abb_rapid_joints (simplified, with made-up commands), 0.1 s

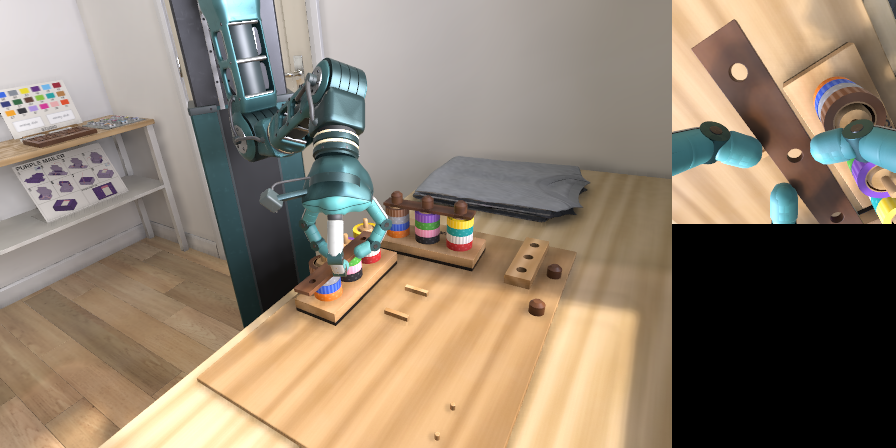R joints -21 -1 121 -28 -89 -140, 399 68 115, 1 0 -100, -90 43 -1, 34, tips 0 -25 136, 24 14 137, -20 12 135. Torso joints 724. Base. Camera 893 -65 436, -87 22 -45, 29 95 -10
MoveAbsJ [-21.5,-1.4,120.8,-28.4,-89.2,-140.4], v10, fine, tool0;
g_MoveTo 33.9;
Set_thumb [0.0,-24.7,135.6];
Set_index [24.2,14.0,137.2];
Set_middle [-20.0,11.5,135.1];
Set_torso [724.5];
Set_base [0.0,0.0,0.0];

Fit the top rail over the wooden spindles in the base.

MoveAbsJ [-28.7,-6.1,128.7,-30.8,-94.6,-137.5], v400, fine, tool0;
g_MoveTo 19.1;
Set_thumb [0.0,-23.3,134.8];
Set_index [17.4,10.1,133.5];
Set_middle [-16.3,9.3,133.0];
